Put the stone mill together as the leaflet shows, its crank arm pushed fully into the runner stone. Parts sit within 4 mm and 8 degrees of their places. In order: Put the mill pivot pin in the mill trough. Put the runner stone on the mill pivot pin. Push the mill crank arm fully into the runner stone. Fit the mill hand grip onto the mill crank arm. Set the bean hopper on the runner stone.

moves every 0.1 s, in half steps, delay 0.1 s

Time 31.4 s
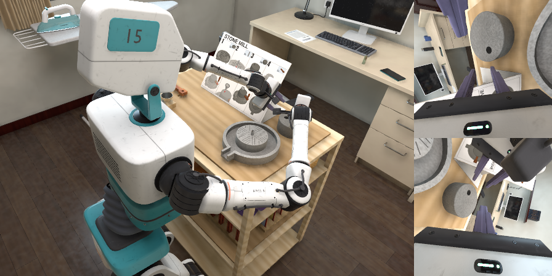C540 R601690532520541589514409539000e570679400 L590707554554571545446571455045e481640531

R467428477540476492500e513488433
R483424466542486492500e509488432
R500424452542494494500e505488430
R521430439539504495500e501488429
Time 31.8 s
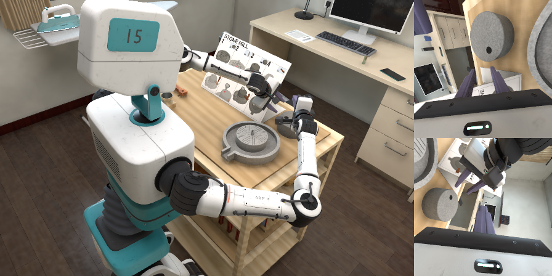C540 R597676526511514598505401514000e571677389 L590707554554571545446571455045e481640531

R540438431537516497500e498488432
R556452421532526499500e494488431
R569466413527532502500
R582482406520538504500
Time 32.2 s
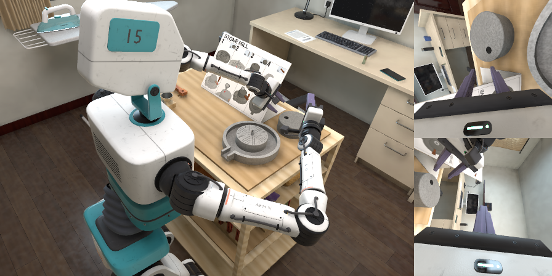C540 R607664509526489596503401488000e571673373 L590707554554571545446571455045e481640531

R585500401513542504500e486490443
R586514397506544506500e484494445
R580530397500544508500
R569536400495540509500
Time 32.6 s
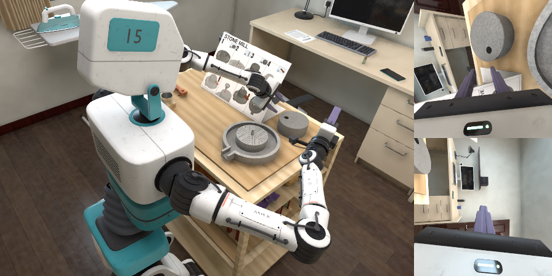C540 R626665486555483582501402479000e568671360 L590707554554571545446571455045e481640531

R558538409493536508500
R546538420493532508500
R533534433494526506500
R524526449494518506500
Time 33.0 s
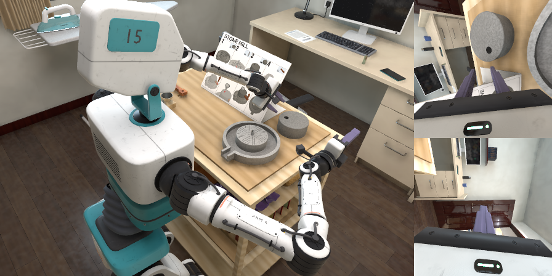C540 R637673466576491565502401483000e564669352 L590707554554571545446571455045e481640531

R514518469494512505500
R506508487
R501502498500502500500
hold
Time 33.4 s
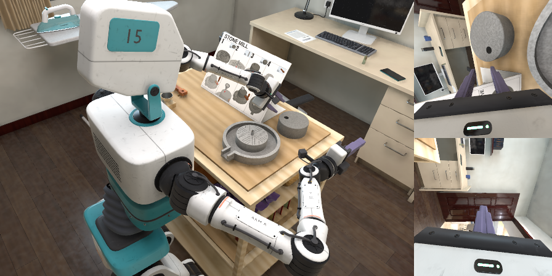C540 R640676460580495559504401486000e563668349 L590707554554571545446571455045e481640531

hold
R499500502
R496502511
R492506525497500503500
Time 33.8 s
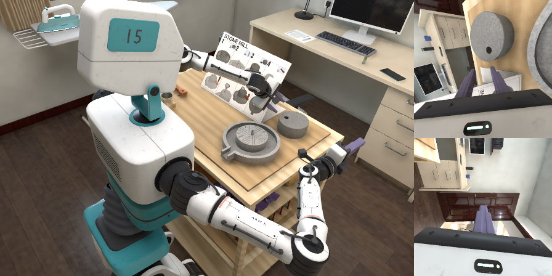C540 R639676461580494559503401486000e564669350 L590707554554571546446571455045e481640531

R486514546491498508500
R480520563485498514500
R475528574479496521500e526474558
R473530580474496523500
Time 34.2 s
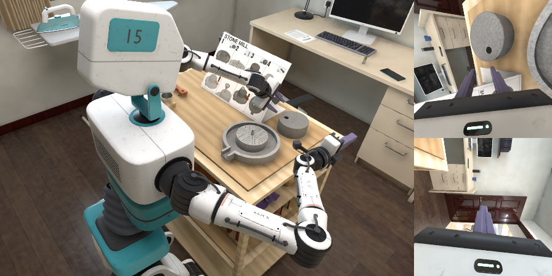C540 R636680472580506560512401494000e567668357 L590707554554571546446571455045e481640531

R471532581472496523500
R469534580473494525500
R469534578473494525500
R469536578473496525500
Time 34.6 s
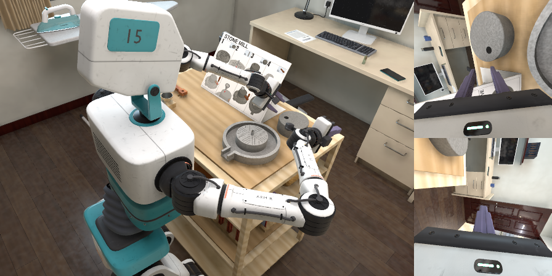C540 R630687490574532560529406515000e572661373 L590707554554571546446571455045e481640531

R469538578473496525500e501464599
R470538577473496525500e493466598
R471540573473496525500
R470544568474496523500
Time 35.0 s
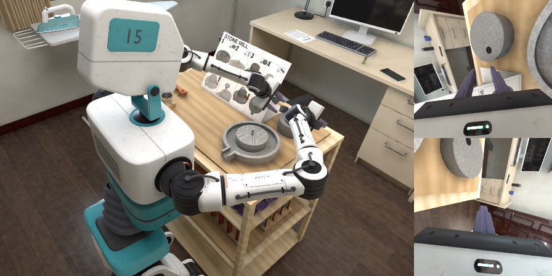C540 R624695508563557552545418534000e573654395 L590707554554571546446571455045e481640531

R473542559482496517500
R479540546488496511500
R489532528494498506500
R494522513
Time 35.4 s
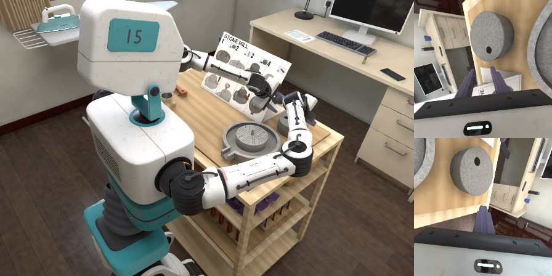C540 R619704520554571546553429546000e568654414 L590707554554571546446571455045e481640531

R499512504
R499506502
hold
hold
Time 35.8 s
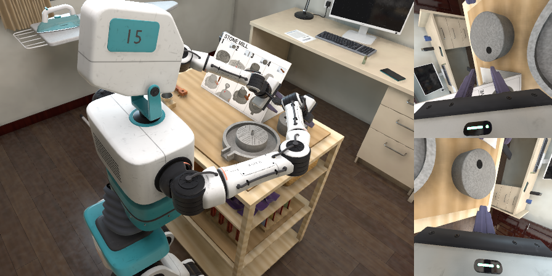C540 R618707521554571546554430546000e567656416 L590707554554571545446571455045e481640531

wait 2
R503506503 L501506503500500500460
R508514507 L506514506500500500460
R512526510 L512526510500500500460
R515534513 L515534513
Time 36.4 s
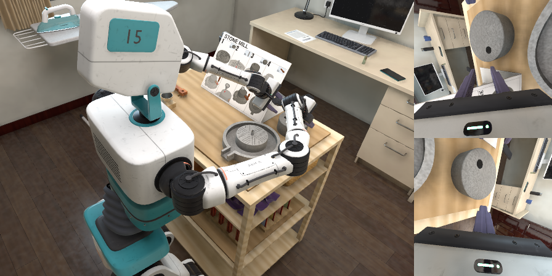C540 R619708522554571546554429546000e567657417 L591709555554571546446571455045e482642531

R513538512 L513538512500500500460
R510538509 L510538509500498500480
R505536506 L508536502
R498534506e494510505 L505534497
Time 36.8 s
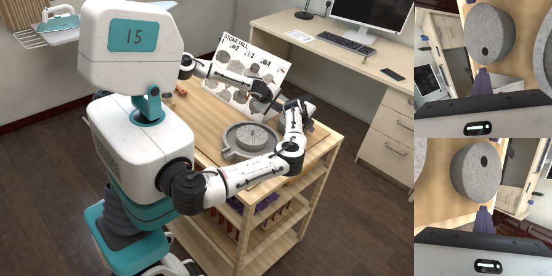C540 R622717524554571546554430546000e565661421 L593717557554571546446570454000e485649529

R496524505 L504524495
R494514505 L504514495
R495508503 L504506495
hold
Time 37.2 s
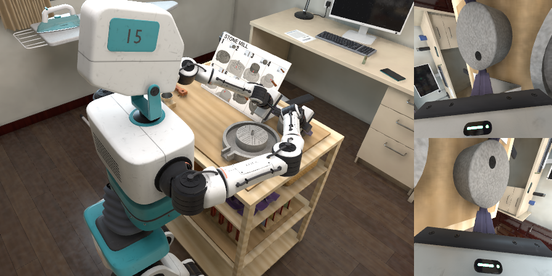C540 R621722525554571546554429546000e564663423 L594722557554571546446571454000e486652528

R499500502
hold
hold
hold
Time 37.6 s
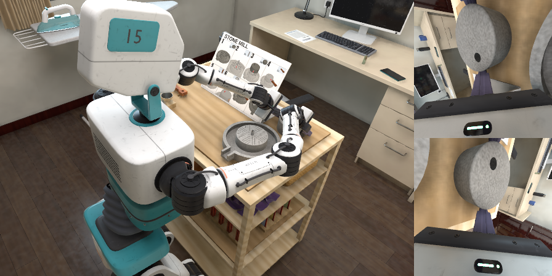C540 R621723525554571546554429546000e564664423 L595723556554571546446571454000e487652527

R494500506502500501500 L506500495500502500500
R490500512504498501500 L512500489498504499500
R485500516502496501500 L514502481497504497500
R478500524501494503500 L520500475497506497500
R472500531503494503500 L524500470
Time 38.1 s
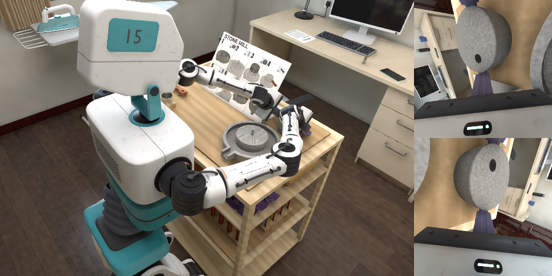C540 R621722526554571546554429546000e564664424 L595723556554571545446571454000e487653527

R468498534505492504500 L528498465495508496500
R468488536 L528488463495508494500e510494487
R466472535 L527474460e506482487
R465452531 L524452457
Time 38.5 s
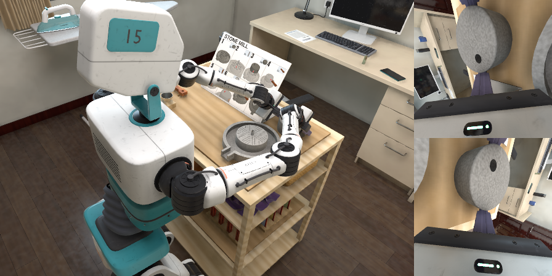C540 R621723526553572545555430546000e564664424 L596723556553571545445570454000e488653526

R461430524 L520432450
R453422504510496501500 L514426433496514492500
R448424486510502501500 L512430416495520494500
R444426470508504502500e519454453 L509432404495524494500
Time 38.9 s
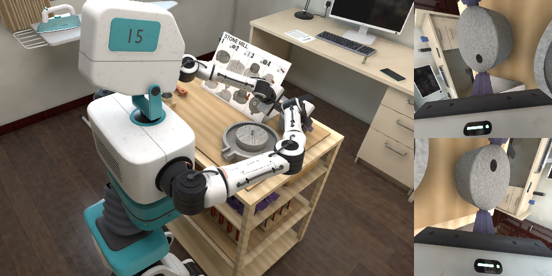C540 R619713522555572544556430545000e567657417 L595712552554572544444570455000e485645528

R440426463508506502500 L507430397496526492500
R438428458508510500500 L504432394496526492500e480450502
R438430458510510501500 L502434394495528494500e482450498
R435432459510508503500 L495436394494528494500
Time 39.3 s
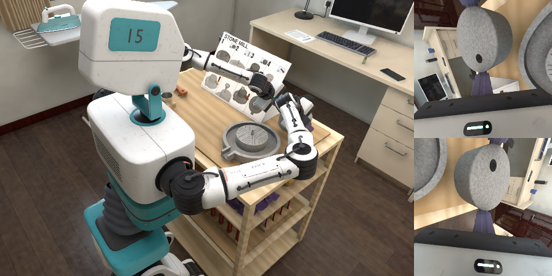C540 R613702506560571536561430537000e570649405 L592701540559572537439570463000e480634530

R428434461508510502500 L486440395494528494500
R419442471508510500500 L477448407494528494500
R413450483508508500500 L467454418495526494500
R408460499508506500500e489470515 L456462432495526494500e451468523
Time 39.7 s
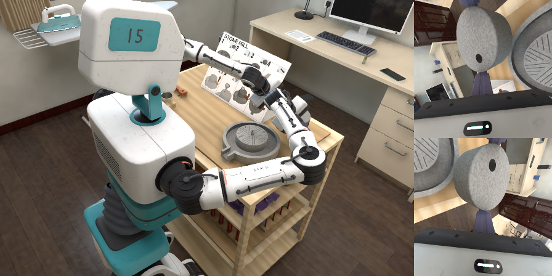C540 R601693492564571528565430529000e571644399 L585692528563572528434569471000e472627534

R401468509508508500500 L449472442494526494500e442474530
R393478521508508500500 L443482455494526494500
R392484531508508500500 L439488466494528494500
R393492534509510499500 L439494468494528494500
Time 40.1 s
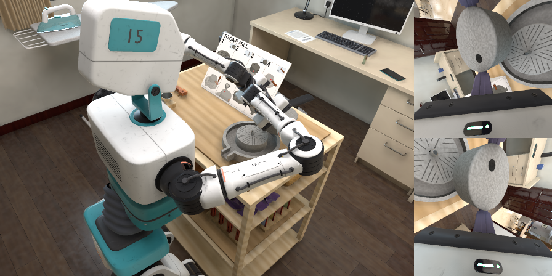C540 R586691489567571521568430522000e568640405 L573690526566572522431569478000e462624540

R397496535511510499500 L440498471495526494500
R414502534510504501500e466484563 L449502468495522496500
R433504534510500501500e470474543 L463504465
R459504529e482486526 L481504461
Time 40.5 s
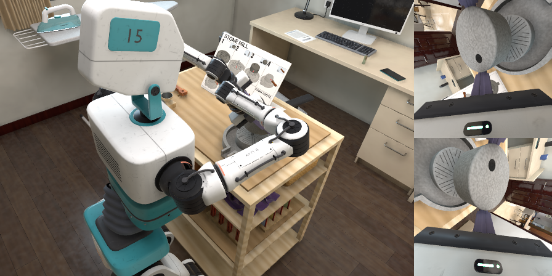C540 R566694491569571513570430515000e561637421 L558694529568572513429569486000e444627550

R477504528e491498514 L496504459495512494500
R485498527 L503498457
R487490527 L505490458
hold
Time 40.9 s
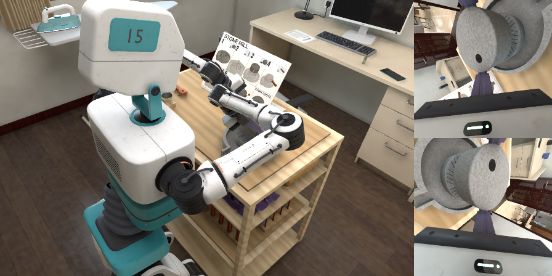C540 R563697492569571513570430514000e561637423 L555697530568572513429570487000e443628551

L507486456493510496500
hold
hold
R487486523 L506486454
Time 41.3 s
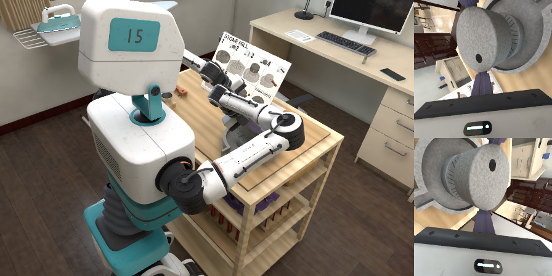C540 R563698492569571513570430514000e561637423 L555698530568572513429569487000e443628551

R485490521511496499500 L505490451495512494500
R486496519 L503498451
R487502521511496499500 L505504451495512496500
R488508524 L506508454e511500497
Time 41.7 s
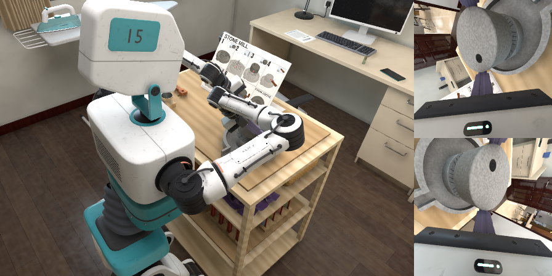C540 R562700491569571513570430513000e561639423 L555699529568572513429569488000e444630552

R490510526 L505510456
R490508526 L505510456495510494500
R488506526 L505508456
R490500526 L505502458
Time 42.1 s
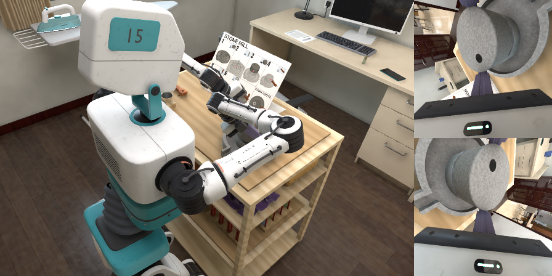C540 R562705490569571512570430513000e561641424 L555704529568572513429569488000e445631552

R489494528 L505496458
L505496458
hold
hold
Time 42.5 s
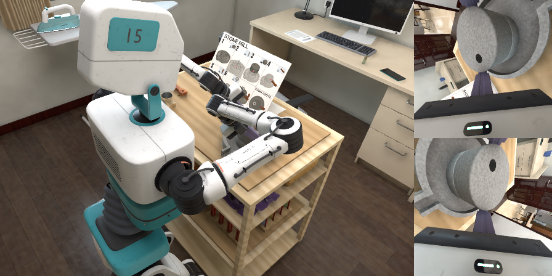C540 R562706490570571513570429512000e561642424 L555705529569571513430570488000e446632552

R491494522 L504496466494508498500
R495494517504496501500 L504498474496506499500
R497496510502498501500 L502498486498504499500
R499498502501500498500 L501498498500502500500
R502496492e500488494 L500496508501500498500
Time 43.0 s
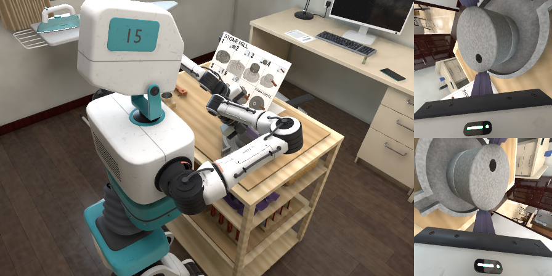C540 R562706490570571513570429512000e561642424 L555705529569571513430570488000e446632552

R503494482e503480484 L497494518
R504490480e504476480 L497492518
R504488487e500476485 L498488514
R502492492e500486492
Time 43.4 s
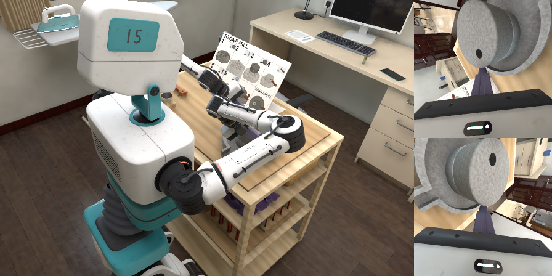C540 R563705487570570513569429512000e561639422 L555704531569571513430571488000e444632553

Re498496499
L500500500
hold
hold
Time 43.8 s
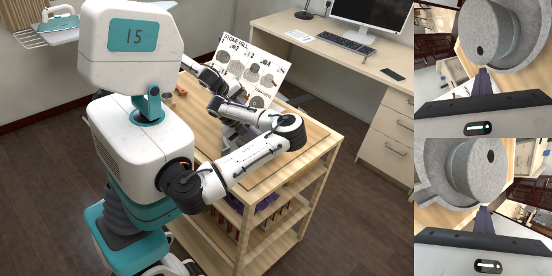C540 R563704486570570513569429512000e561637421 L554703532570571513430571488000e443632553

hold
R500490500500500500540 L500488500500500500540
R500476500500500500540 L500474500499500502540
R503460497500500500540 L494460505499500502540
R506452494499500502540 L489456509498500499540e476476495
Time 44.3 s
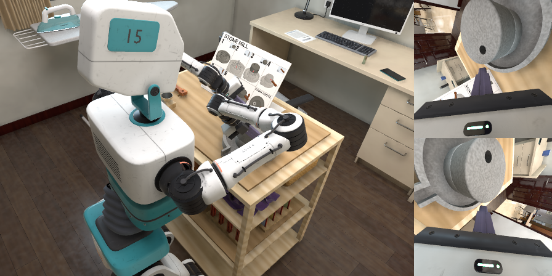C540 R563701486570570513569429512000e561636421 L554701533569571513430570488000e442630553

R510456487500500500540 L479462521497498501540
R519464481500500500540e499466468 L467472534494496505540
R528478471500500500540e501462456 L452486548489494507527
R536488459500502500540e511478445 L437496560484490510500
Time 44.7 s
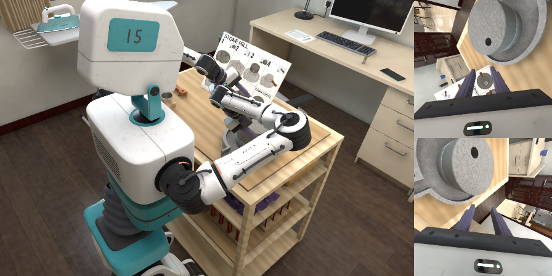C540 R566692484570571513569429512056e561630415 L550692537568572512429569486053e435627553

R549500444500500500540e522500429 L429504568482488511500
R559508432500500500531e527512414 L425510573481488513500
R564512428e523514407 L423516572483488516500
R567514427 L423518572482488517500
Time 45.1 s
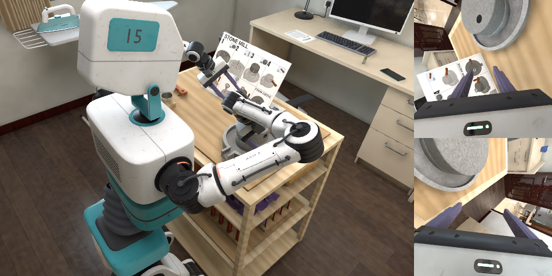C540 R576692472570570513569429512128e565628399 L535693552561579508426560471061e419632556

R568512423 L421518572482488517500
R568512423 L421518572482488517500
R567508425 L423518572482488517500e475512499
R568506423 L423518572484488518500
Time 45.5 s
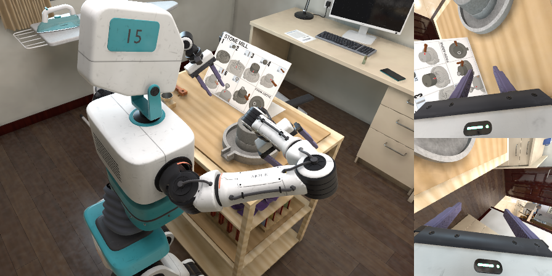C540 R591694455570571513570429512128e568634376 L517697568550587501422545457061e409639557

R567504425 L421516572486490519500
R562502427 L421516572485490521500
R554500439 L423516572485490521500
R544500453 L424518571485490521500
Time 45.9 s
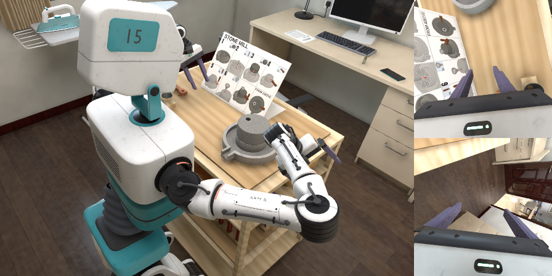C540 R607695436569571513570429512128e562644351 L498701586536593492421526445061e407642557

R529498467 L422522570485490522500
R517498480 L424526569487490521500
R509500492 L435530561490492518500
R503500499 L446534552491494514500
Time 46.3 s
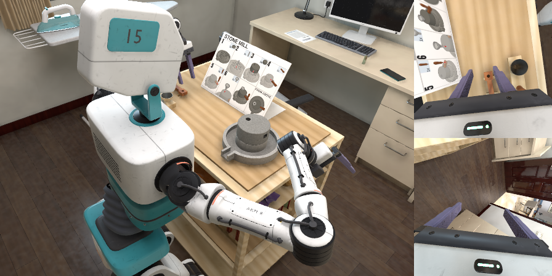C540 R612695430570571513570429512128e560647346 L483705600524596484422509438061e413643558

L461538538495496509500
L473540525500498506500
L487532515
L496522507501500503500
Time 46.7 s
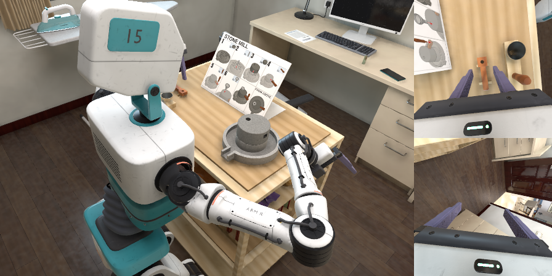C540 R612695430570570513569429512128e560647346 L473713609518596480424500435061e420647560

L499512502
L500506500
hold
hold
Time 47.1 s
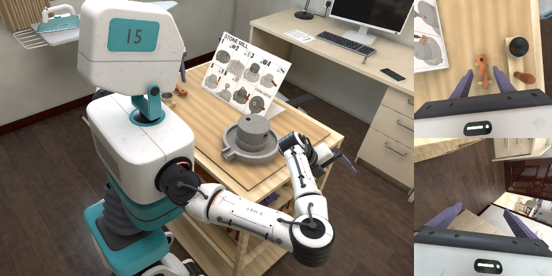C540 R612695430570570513569429512128e560647346 L473716610517597480424500435061e421648560

L502508501
L502518501
L502528501
L501532498
